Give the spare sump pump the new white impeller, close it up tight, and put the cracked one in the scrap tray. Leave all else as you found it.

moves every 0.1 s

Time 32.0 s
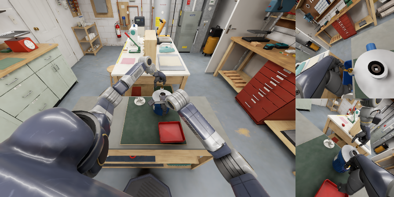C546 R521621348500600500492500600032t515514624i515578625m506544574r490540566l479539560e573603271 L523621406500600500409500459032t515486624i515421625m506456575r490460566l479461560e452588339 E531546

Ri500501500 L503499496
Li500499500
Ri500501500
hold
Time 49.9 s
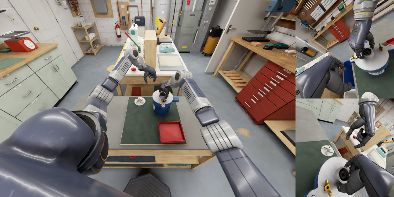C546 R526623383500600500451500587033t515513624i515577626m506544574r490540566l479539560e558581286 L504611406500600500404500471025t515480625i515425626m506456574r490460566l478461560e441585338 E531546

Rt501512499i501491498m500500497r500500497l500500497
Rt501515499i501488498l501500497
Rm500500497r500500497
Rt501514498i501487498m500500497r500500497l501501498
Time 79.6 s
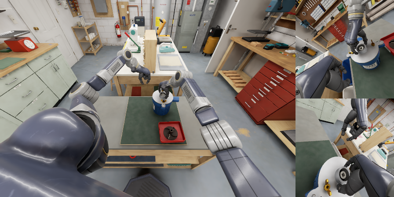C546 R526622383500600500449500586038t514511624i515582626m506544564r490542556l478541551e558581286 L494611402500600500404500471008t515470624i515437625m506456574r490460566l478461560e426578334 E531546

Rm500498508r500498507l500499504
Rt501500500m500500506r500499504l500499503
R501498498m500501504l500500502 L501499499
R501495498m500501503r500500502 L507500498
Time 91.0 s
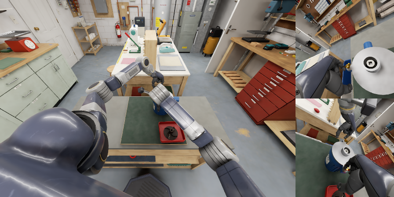C546 R520620356500600500543500590029t515514624i516574625m506544574r490541566l479539559e561598279 L520620406500600500409500459029t515485624i515426625m506457574r490460566l478461560e442579341 E531546

R509501521 L521500511
R501500508i499507501 L506501505i500493500
R494499493i499505500 L492499498i500495500
R503498487 L496497486i500499500
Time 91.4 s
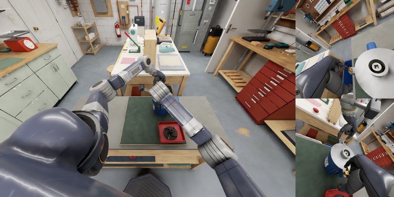C546 R519621357500600500543500591033t515515624i515581626m506544574r490541566l479539559e559596279 L521621406500600500409500458033t515485624i515419625m506457574r490460566l478461560e445579340 E531546

R517499488i500499500e516505494 L508497477i500501500
R525499490500501500500 L515500475
R524499491i499496499 L514500479e497500499
R511500498 L509500492i502503500
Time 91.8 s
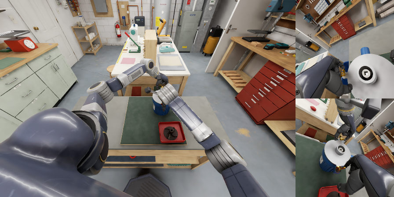C546 R528621354500600500543500590032t515514624i515580625m506544574r490541566l479539559e566599276 L526621398500600500409500458033t515485624i515419625m506457574r490460566l478461560e442580340 E531546

R495500504i499497499 L500498506
R488499496 L489499502
R490499482i501500500 L481500491
R491500473 L477500485i500501500
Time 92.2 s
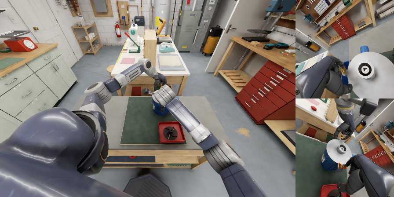C546 R524621351500600500543500590035t515514624i514584625m506544574r490541566l479539559e565599276 L521621398501600500409500459034t515486624i515416625m506457574r490460566l478461560e440580338 E531546

R492499474i501495501 L478499485
R499499488i501493501 L493499490i500507500
R505499503i501493500 L507499499i499507500
R498501510i500498500 L505500510i500501500
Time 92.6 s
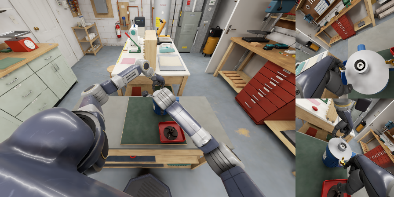C546 R524621349500600500544500590030t515514624i515576625m506544574r490541566l479539559e566602275 L519621397500600500409500459031t515486624i515423625m506457574r490460566l478461560e437582338 E531546

R484501509 L493501518i500499500e506494504
R475499508i500503500 L486500522
R477499506i501503500 L485499520i499495500
R490499499i501503500e498496503 L491499506i498496500
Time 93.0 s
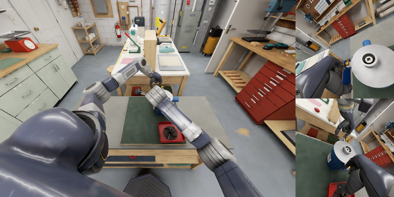C546 R515621351500600500543500590031t515514624i515578625m506544574r490541566l479539559e559598278 L514621405500600500409500459032t515485624i515421625m506457574r490460566l478461560e439580339 E531546

R505499493 L501500491
R513499503 L514499495i499500500
R512500517 L522498507i500501500
R511500524 L524498513
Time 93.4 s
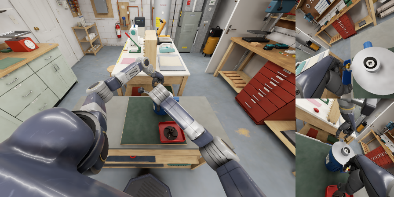C546 R520620355500600500543500590029t515514624i516574625m506544574r490541566l479539559e562597279 L520621406500600500409500459029t515485624i515426625m506457574r490460566l478461560e442580341 E531546

R508501522i499506500 L521500511i500495500
R501500508i499507500 L506501506i500493501
R495499493i499506500 L492499498i500494500
R503498487i500502500 L496497486i500499500e489502497
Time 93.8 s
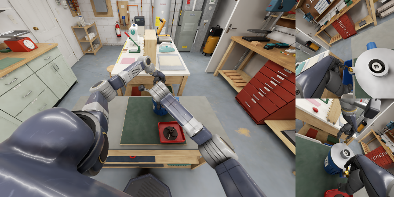C546 R519621357500600500543500590033t515515624i515582625m506544574r490541566l479539559e560596279 L521621406500600500409500458033t515485624i515419625m506457574r490460566l478461560e445579340 E531546

R517498488i500499500 L508498477i500501500e493501498
R525499490i500498500 L515499475
R524500491i499496500 L514500479i502503500
R511500498i499497500 L509500492i502504500
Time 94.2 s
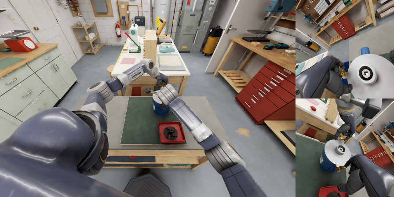C546 R528621354500600500543500590033t515514624i515581625m506544574r490541566l479539559e566599276 L526621398500600500409500458033t515486624i515419625m506457574r490460566l478461560e442580340 E531546

R495499504i499496500 L500499506
R488499496i500499500 L489499502i500501500
R490500482 L480500491i500499500
R491500473e504508494 L477499485
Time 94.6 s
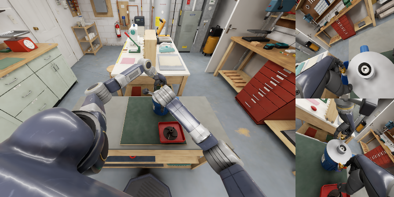C546 R524621351500600500543500590035t515514624i514584625m506544574r490541566l479539559e565600275 L521621398500600500409500459035t515486624i515416625m506457574r490460566l478461560e440581338 E531546

R491499474i501495500 L478498485i500505500
R499499488i501493500 L493499491i500508500
R508499503i501494500 L508500497e507496504
R510500507i500498500 L512500500i500501500
